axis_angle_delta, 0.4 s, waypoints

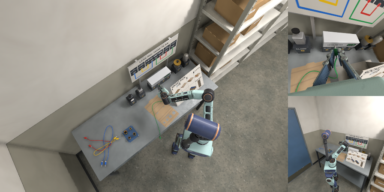R 394 499 1130, 67 35 -65, 72 -51 47, 14. Base. Camera -347 354 2737, 35 16 -92, 28 -96 -6

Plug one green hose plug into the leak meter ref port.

position: 2.3 -1.1 -10.3; rotation: -0.88 -0.33 -0.35 12.2; gripper: 0.0
